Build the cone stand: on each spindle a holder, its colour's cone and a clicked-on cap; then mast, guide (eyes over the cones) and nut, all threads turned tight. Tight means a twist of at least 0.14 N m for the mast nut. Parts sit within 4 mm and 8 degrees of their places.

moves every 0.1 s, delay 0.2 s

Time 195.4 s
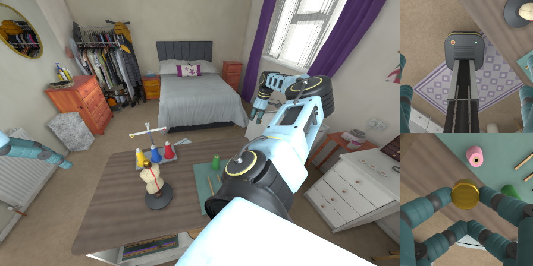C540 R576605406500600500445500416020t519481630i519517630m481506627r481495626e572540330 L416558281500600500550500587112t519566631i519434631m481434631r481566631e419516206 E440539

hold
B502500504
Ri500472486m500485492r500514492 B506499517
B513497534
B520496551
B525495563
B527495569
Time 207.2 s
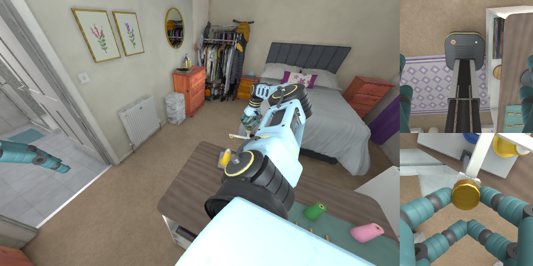C540 R572620410500600500400500498020t518482630i519518630m481506627r481495626e567547333 L417558278500600500550500587112t519566631i519434631m481434631r481566631e420514198 E440539

R510501491501571500500i499471485r500515492
R508501489501571500500i498471485
R506501488501571500500i498471485
R503501487501572500500i499471485e495491502
R501501487501572500500i499471485e494490503
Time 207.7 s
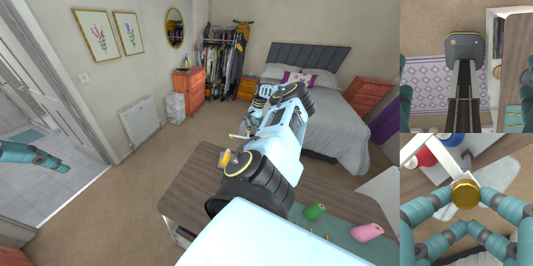C540 R576620408500600500447500585020t519482630i519518630m481506627r481495627e568545332 L417558278500600500550500587112t519566631i519434631m481434631r481566631e420514198 E440539

R499501487500571500500i499471485e492490503
R496501488500571501500i499471485e492492504
R494501489500571500500i499471485e490492505
R492501491500571500500e488492505
R491501492500571500500
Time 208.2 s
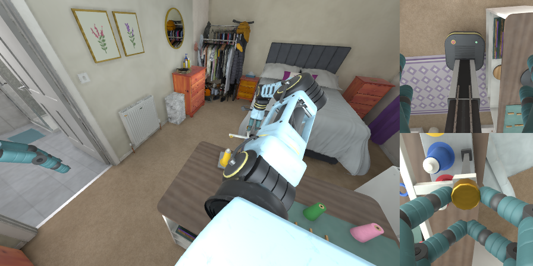C540 R576621404500600500546500589020t519482630i519518630m481506627r481495627e569539330 L417558278500600500550500587112t519566631i519434631m481434631r481566631e420514199 E440539

R490501494501571500500
R489501496500572500500e489500507
R489501499500572500500
R490501501500571500500
R491501503500571500500e488509512
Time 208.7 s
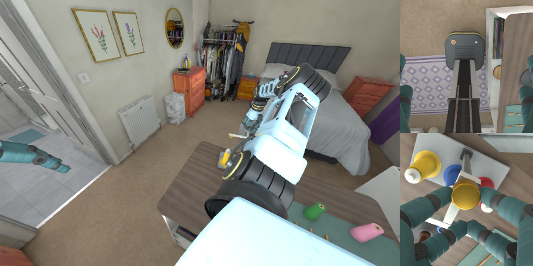C540 R572621402500600500600500506020t519482630i519518630m481506627r481495627e567533330 L417558278500600500550500587112t519566631i519434631m481434631r481566631e420514199 E440539

R492501505501571500500
R493501506501570500500
R496501505500553500500
R498501502500530500500
R500501499
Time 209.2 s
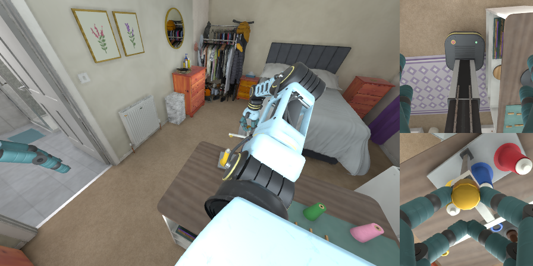C540 R568621404500600500557500418020t519482630i519518630m481506627r481495627e564533332 L417558278500600500550500587112t519566631i519434631m481434631r481566631e420514199 E440539

hold
hold
Rt500515495i499475488m500487493r500512493
R501501497500498501500t500506498i500489496m500494497r500505497
Rt500499500i500501500m500501500r500499500
R501501496500494500500t500497500i500503500m500503500r500497500
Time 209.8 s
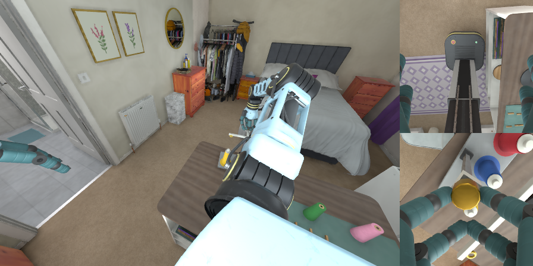C540 R567621405501600500533500405020t519482630i519518630m481506627r481495627e563534333 L417558278500600500550500587112t519566631i519434631m481434631r481566631e420514199 E440539

R503501494500475500500t500496500i500504500m500504500r500496500
R505500491500452500500t500491500i500509500m500514502r500485502
R507500490500436500500m500516503r500483503
R509499490500429500500t500497500i500504500m500514503r500485503
R511499491500428500500m500509502r500491502
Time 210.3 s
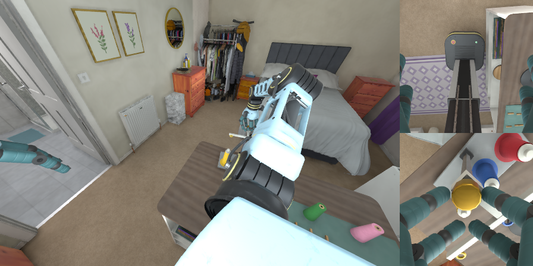C540 R568621404500600500553500415031t519476630i519523631m481512628r481489627e564534331 L417558278500600500550500587112t519566631i519434631m481434631r481566631e420514198 E440539

R512499494500427500500m500505501r500495501
R512500497500427500500t500500501r500497501e500513505
R512501499500427500500e498515507
R512501501500427500500m500501500e496516509
R511500504500427500500
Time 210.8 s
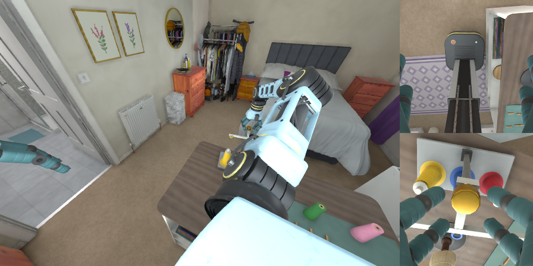C540 R572621402500600500600500502039t519472631i519528631m481526631r481474631e569536329 L417558277500600500550500587112t519566631i519434631m481434631r481566631e420514198 E440539

R509500505500427500500
R508500506500428500500
R505500507500428500500
R503500509501427500500
R500500509501427499500
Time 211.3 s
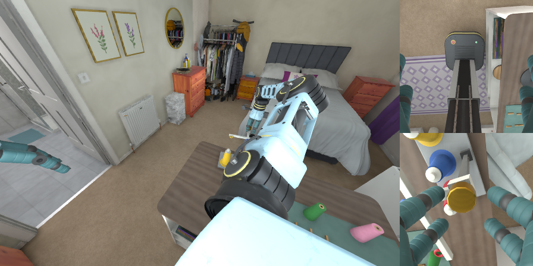C540 R576621404500600499549501587039t519472631i519528631m481527631r481473631e570541329 L417558277500600500550500587112t519566631i519434631m481434631r481566631e420514198 E440539

R498501508500427499500
R495501506500427499500
R493501505500427500500
R492500504500427500500
R490500502500427500500
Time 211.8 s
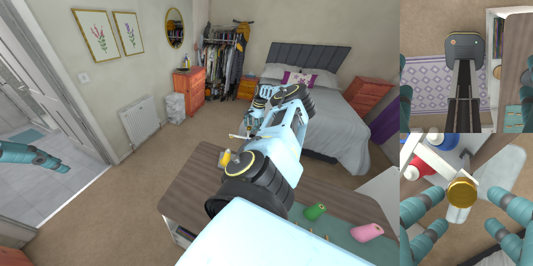C540 R576621409500600499449501586039t519472631i519528631m481527631r481473631e568547332 L417558277500600500550500587112t519566631i519434631m481434631r481566631e420514198 E440539

R489500500500427500500
R488501497500427500500
R489501495500428500500
R490500493501428500500
R491500491501428500500
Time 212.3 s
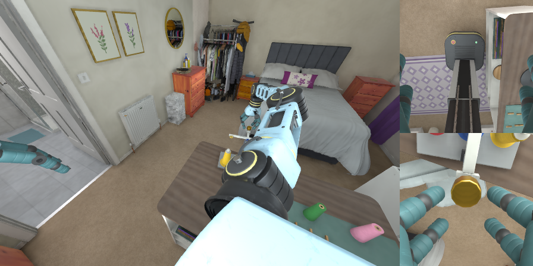C540 R571621411500600499400500498039t519472631i519528631m481527631r481473631e567549334 L417558277500600500550500587112t519566631i519434631m481434631r481566631e420514198 E440539

R492500490501431500500
R495500491500450500500
hold
hold
R500501497500498500500
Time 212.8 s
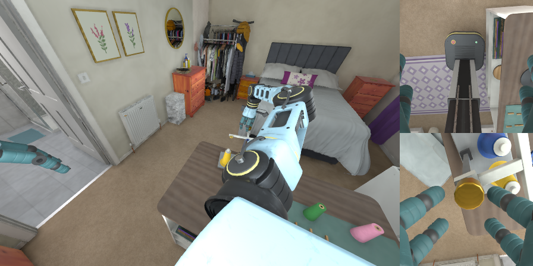C540 R567621409500600500446500416039t519472631i519528631m481527631r481473631e570547331 L417558277500600500550500587112t519566631i519434631m481434631r481566631e420514198 E440539

hold
hold
R501498496t499512500i500489500m500489500r500512500
R501497495500501500500
R501497496t500503499i500498500m500498500r500502499
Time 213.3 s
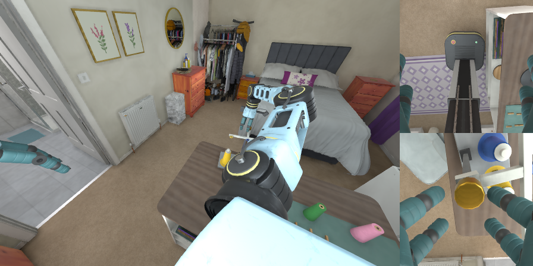C540 R567621408500600500452500412039t519472631i519528631m481527631r481473631e570547331 L417558277500600500550500587112t519566631i519434631m481434631r481566631e420514198 E440539

R501498497501502500500t500508497i500487496m500487496r500513496
Rt500517493i500474489m500476489r500525489
R502499498501505500500t500526487i500462478m500464479r500536479
R504499500500524500500t500528485i500460474m500470479r500530479
R506499502500546500500t500525487i500463477m500478485r500522484
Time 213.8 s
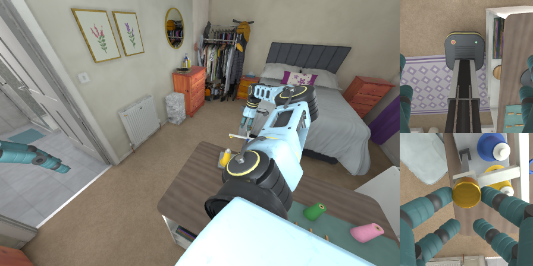C540 R567620408500600500451500413021t519482631i519519630m481510628r481491628e571546330 L417558277500600500550500587112t519566631i519434631m481434631r481566631e420514198 E440539

R508500503500563500500t500523489i500465480m500480488r500520487
R510500502500570499500t500522490i500467481m500482489r500518488
R512500501500572499500t500521490i500467482r500518489
R513500498501572499500t500520491i500468483m500483490r500517490
R512500496501572500500i500469483r500516490
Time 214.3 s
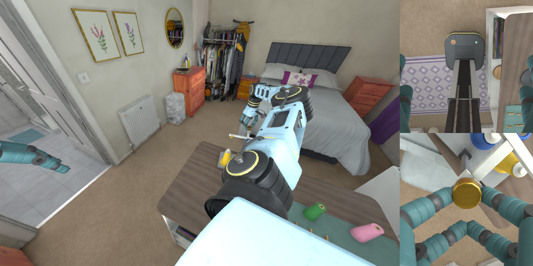C540 R569620410500600499409499458019t518483630i519518630m481506626r481495626e568548332 L417558277500600500550500587112t519566631i519434631m481434631r481566631e420514198 E440539

R512499493501572499500
R511499491500572500500i500469484m500484491
R510499489500572499500t500519491
R507499488500572500500i500470484
R506499487500572500500e495494502
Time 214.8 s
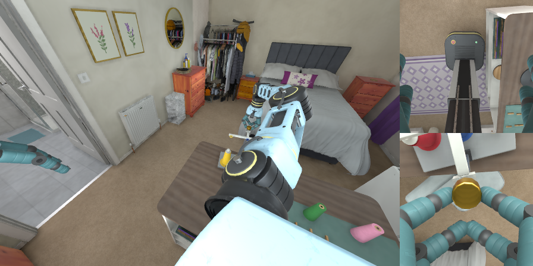C540 R574620410500600500418500557020t518483630i519519630m481506626r481495626e568548332 L417558277500600500550500587112t519566631i519434631m481434631r481566631e420514198 E440539

R503499486500573500500
R501499486500573500500
R498499486500572500500
R496499487500572500500
R494499488500572500500
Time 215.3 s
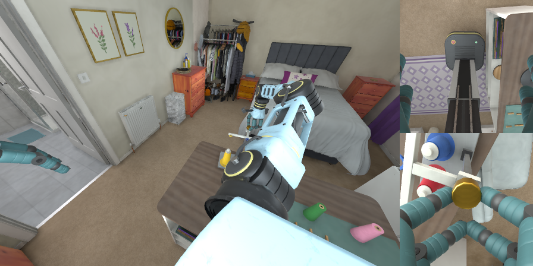C540 R576620406500600500509500600020t518482630i519518630m481506626r481495626e570542330 L417558277500600500550500587112t519566631i519434631m481434631r481566631e419514198 E440539

R492499490500572500500
R490499492500572500500
R489499494501572501500e485494511
R489499497501573501500
R489499499501573501500
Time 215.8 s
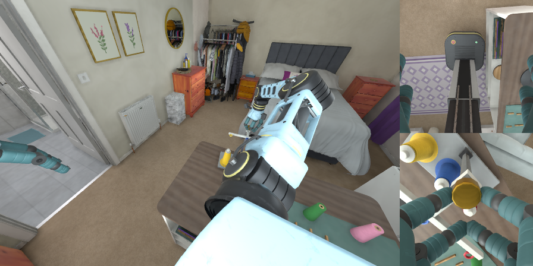C540 R574620402501600500590500543020t518483630i519518630m481506626r481495626e570537328 L417558277500600500550500587112t519566631i519434631m481434631r481566631e419514198 E440539

R489499501500572501500
R490499503500572500500
R492499505500572500500
R494499506501568500500
R497499504501549500500
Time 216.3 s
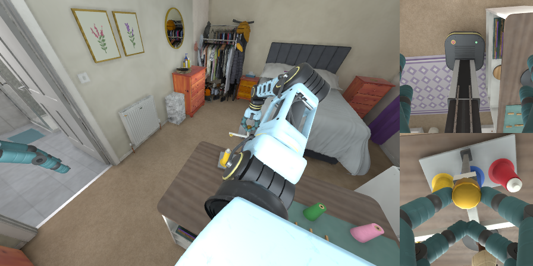C540 R569620403500600499582500443020t518482630i519518630m481506626r481495626e566534330 L417558277500600500550500587112t519566631i519434631m481434631r481566631e420514198 E440539

R499499500
R500499498501509500500
hold
hold
hold
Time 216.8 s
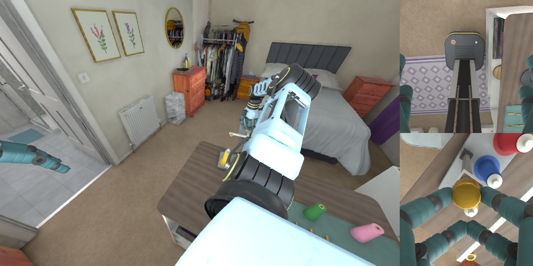C540 R567620405500600499532499405020t518482630i519518630m481506626r481495626e563534332 L417558277500600500550500587112t519566631i519434631m481434631r481566631e420514198 E440539

Rt500510496i500483493m500491495r500509495
R500499496500498500500t500500499i500500501m500499500r500499500
Rt500498500i500502500m500502500r500498500
R501499496500494500500t500497500i500504500m500504500r500496500
R503499493501474500500t500492500i500508499m500513502r500487502
R505499490501451500500t500491501i500509500m500515504r500484504
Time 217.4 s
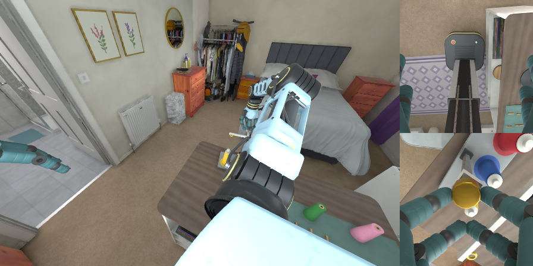C540 R567620405500600499532499405024t518480630i519520631m481507626r481493627e563534332 L417558277500600500550500587112t519566631i519434631m481434631r481566631e420514198 E440539

R508500489500433500500t500495501i500504501m500514504r500485504e502504499
R510500490500426500500m500510502r500490502
R512500492500425500500m500507501r500494501
R512500494500424500500m500504501
R513500497500424500500
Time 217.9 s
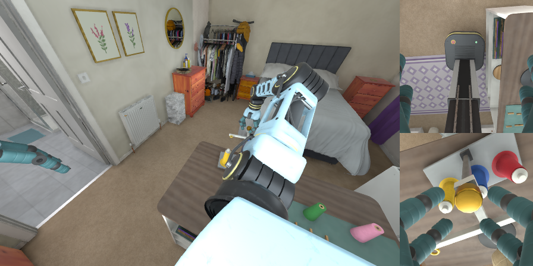C540 R569620403500600500583500444040t518472631i519528631m481523630r481476630e566533330 L417558277500600500550500587112t519566631i519434631m481434631r481566631e420514198 E440539

R513500499500424500500
R512500502500424500500r500499500
R511500504500424499500
R509500506500424499500
R507500507500424499500
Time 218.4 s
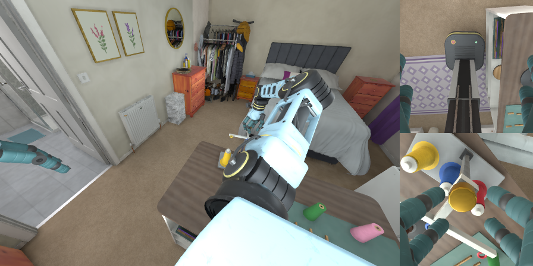C540 R574620403499600500588501547039t518472631i519527632m481527631r481473631e570537328 L417558277500600500550500587112t519566631i519434631m481434631r481566631e420514198 E440539

R504500509500424500500
R501501509500423500500
R499501509500423500500
R497500508500423499500
R494500506500424500500
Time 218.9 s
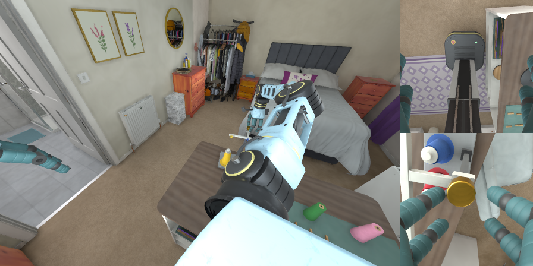C540 R576620407500600500498500600039t518472631i519527632m481527631r481473631e570544331 L417558277500600500550500587112t519566631i519434631m481434631r481566631e420514198 E440539

R492501504500424500500
R490501502500424500500
R489500500501424500500
R488500498501424500500
R488500496501424500500
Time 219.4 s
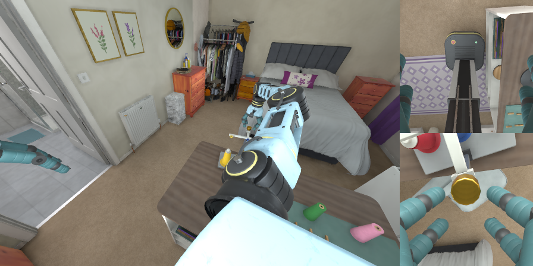C540 R574620410500600499410500544039t518472631i519527632m481527631r481473631e567549333 L417558277500600500550500587112t519566631i519434631m481434631r481566631e420514198 E440539

R489500493500424500500
R491500492500428500500
R494500492500448500500
hold
R500500496501490500500
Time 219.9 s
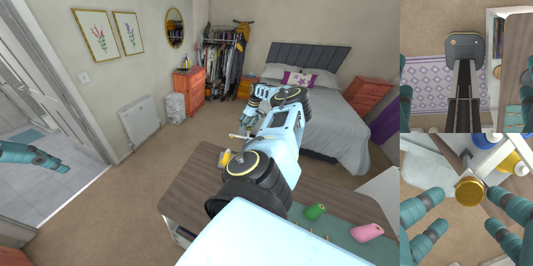C540 R569620410500600499419500441039t518472631i519527632m481527631r481473631e569548332 L417558277500600500550500587112t519566631i519434631m481434631r481566631e420514198 E440539

R501500497
hold
hold
R500500496t500512500i500488499m500488500r500511500
R499500495500501500500
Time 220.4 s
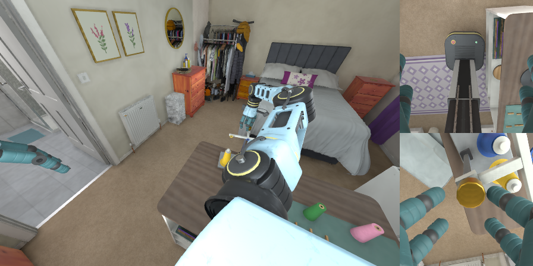C540 R568620409500600500436500423039t518472631i519527632m481527631r481473631e570547331 L417558277500600500550500587112t519566631i519434631m481434631r481566631e420514198 E440539

Rt500503499i500494499m500495499r500504499
R500500496500502500500t500511495i500480492m500482492r500518493
Rt500521490i500468483m500471484r500529485
R501500498500506500500t500528485i500460474m500464476r500537477
R504500500500525500500t500529485i500459472m500474481r500527481
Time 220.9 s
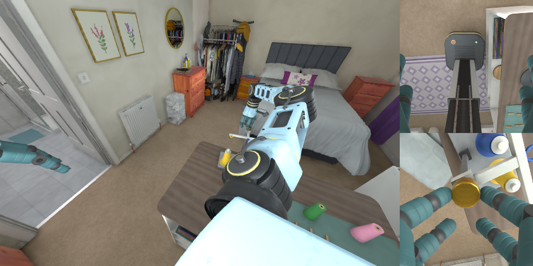C540 R568620409500600500435500424022t518480630i519519631m481515630r481484629e570547331 L417558277500600500550500587112t519566631i519434631m481434631r481566631e420514198 E440539

R507499501500548500500i500458472m500474482r500526482
R510499501501566499500
R512499500501573499500i500459473m500475483r500525483
R513500498500575499500
R513500495500576500500t501527487i500459474m500476483r500525483
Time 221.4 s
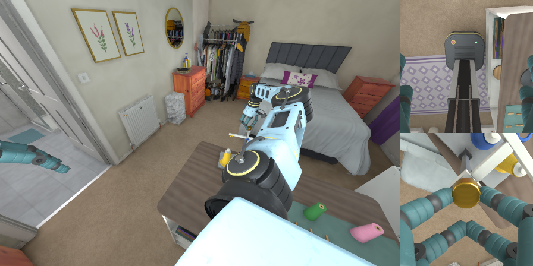C540 R570620410500600500409500459019t518482629i519518630m481504625r481495626e569548332 L417558277500600500550500587112t519566631i519434631m481434631r481566631e420514198 E440539

R512500492500576500500
R511499490501576500500t500526488i500460475m500477484r500524484e493498506
R509499489501575500500
R508499488501575500500
R505499487500576500500t500525488i500461476m500478485r500523485
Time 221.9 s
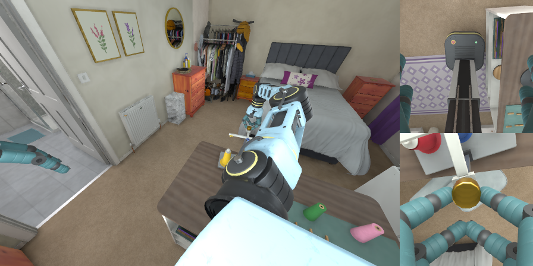C540 R575620409500600499422500562019t519482629i519518630m481504625r481494626e568547332 L417558277500600500550500587112t519566631i519434631m481434631r481566631e420514198 E440539

R502499486500576500500
R499499486500576500500t500524489i500462477m500479486r500522486
R497499486501576500500
R494499487501576500500
R493499488501576500500r500521486e490490505
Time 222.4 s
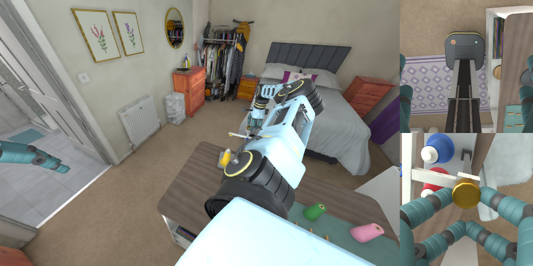C540 R576620405500600499519500598019t518482630i519518630m481504626r481494626e570542330 L417558277500600500550500587112t519566631i519434631m481434631r481566631e419514198 E440539

R491499491500575501500e486492508
R490500493500575501500
R488499496500576501500
R488499499501576500500
R489499501501576500500
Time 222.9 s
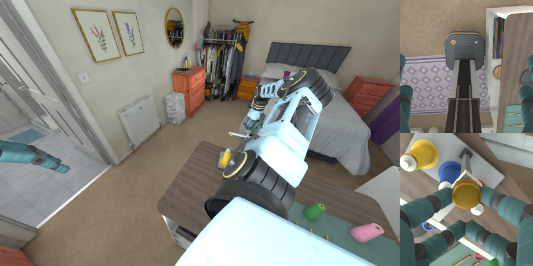C540 R573620402500600499596500528019t518482630i519518630m481504626r481494626e569535328 L417558277500600500550500587112t519566631i519434631m481434631r481566631e420514198 E440539

R490500503501576500500
R492499505500576500500
R494499506500571500500
R496499504500551500500
R498499501501528500500t501523490i500463478m500480487
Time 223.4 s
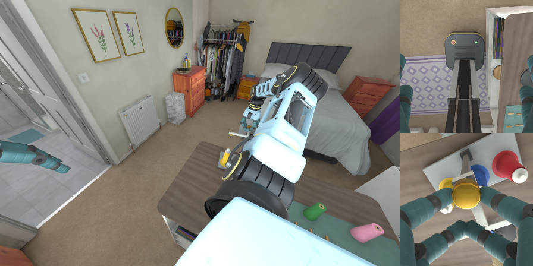C540 R568620403500600500568500427019t518482630i519518630m481504626r481494626e565533331 L417558277500600500550500587112t519566631i519434631m481434631r481566631e420514198 E440539

hold
hold
hold
hold
R501499497500498500500t500512496i500480491m500489494r500511494
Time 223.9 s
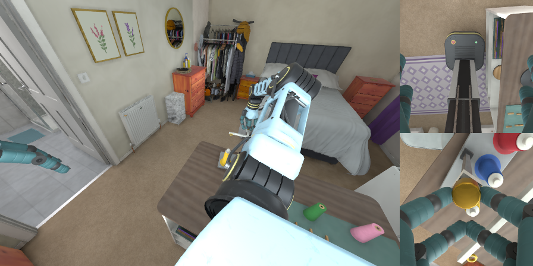C540 R567620405500600500529500404020t519482630i519518630m481504626r481494626e563534332 L417558277500600500550500587112t519566631i519434631m481434631r481566631e420514198 E440539

Rt499500500i500500499m500500499r500499500
R501499496500498500500t500498500i500502500m500502500r500498500
R501500496500494500500t500496500i500504500m500504500r500496500
R502499493500475500500t500492500i500507500m500513502r500488502
R505500490500453500500t500491500i500508500m500516503r500485503e498504503
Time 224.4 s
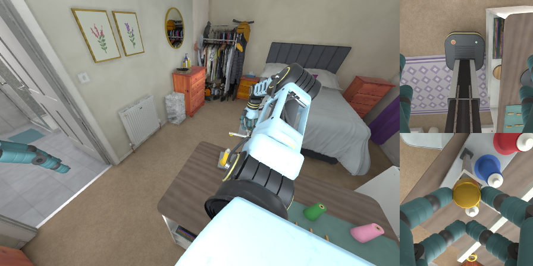C540 R567620405500600500530500405025t518480630i519521631m481507626r481492627e563534332 L417558277500600500550500587112t519566631i519434631m481434631r481566631e420514198 E440539

R507500489500436500500t500496501i500505501m500515504r500486504
R509500489500429500500i500502500m500511503r500490503
R511500492500427500500r500494502
R512500494500426500500m500504501r500496501
R513500496500426500500
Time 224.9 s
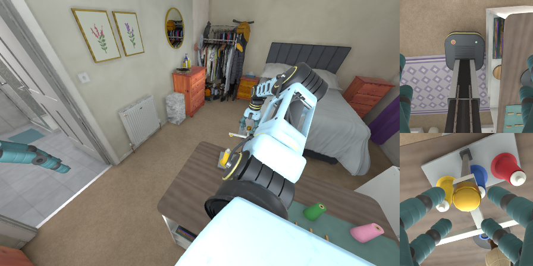C540 R570620402500600499586500449039t518473631i519528631m481524630r481475631e565533330 L417558277500600500550500587112t519566631i519434631m481434631r481566631e420514198 E440539

R513500498500426500500
R512500501500426500500
R511500503500426500500
R509500505500426500500
R507500507500427500500
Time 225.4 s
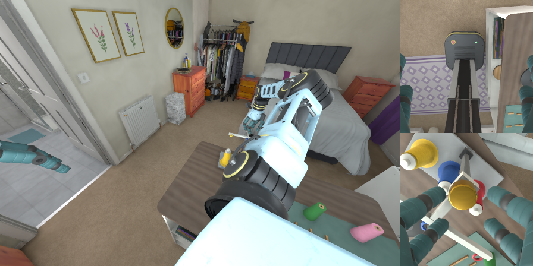C540 R574620402500600499586500550039t518473631i519528631m481527631r481473631e570537328 L417558277500600500550500587112t519566631i519434631m481434631r481566631e420514198 E440539

R506500508501427500500t500499500
R503500508500427500500
R500500508500426500500
R498500508500426499500
R495501507500426499500
